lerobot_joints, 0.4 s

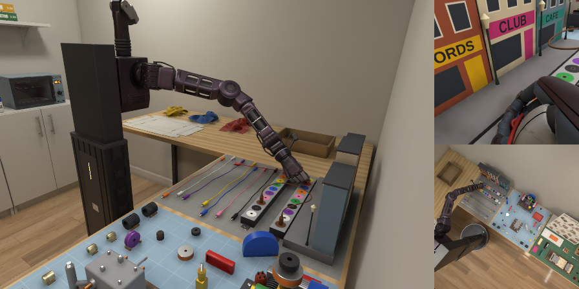R joints 79 49 145 52 -60 8 10, 251 -782 37, 40 -60 -69, -85 -53 -4, 0, tips 18 35 89, 17 43 90, 5 38 51, -9 36 47, -18 36 43. Torso joints 662. Base. Camera -648 -1025 490, 75 56 -35, 60 -80 3
{"j1.pos": 79.1, "j2.pos": 49.3, "j3.pos": 144.6, "j4.pos": 52.0, "j5.pos": -59.8, "j6.pos": 8.1, "j7.pos": 10.0, "grip.pos": 0, "thumb_x.pos": 17.9, "thumb_y.pos": 34.6, "thumb_z.pos": 88.7, "index_x.pos": 16.6, "index_y.pos": 42.8, "index_z.pos": 90.5, "middle_x.pos": 5.4, "middle_y.pos": 38.2, "middle_z.pos": 51.1, "ring_x.pos": -8.6, "ring_y.pos": 36.2, "ring_z.pos": 47.1, "little_x.pos": -18.4, "little_y.pos": 35.5, "little_z.pos": 42.6, "t1.pos": 662.2, "forward.pos": 0.0, "left.pos": 0.0, "turn_left.pos": 0.0}

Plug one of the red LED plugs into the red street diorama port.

{"j1.pos": 85.6, "j2.pos": 53.5, "j3.pos": 147.4, "j4.pos": 53.1, "j5.pos": -63.4, "j6.pos": 6.9, "j7.pos": -2.7, "grip.pos": 11, "thumb_x.pos": 14.3, "thumb_y.pos": 23.6, "thumb_z.pos": 90.6, "index_x.pos": 14.8, "index_y.pos": 55.6, "index_z.pos": 91.3, "middle_x.pos": 5.4, "middle_y.pos": 37.2, "middle_z.pos": 59.2, "ring_x.pos": -8.5, "ring_y.pos": 33.5, "ring_z.pos": 54.5, "little_x.pos": -17.3, "little_y.pos": 32.7, "little_z.pos": 48.3, "t1.pos": 662.1, "forward.pos": -0.1, "left.pos": -0.1, "turn_left.pos": 0.0}
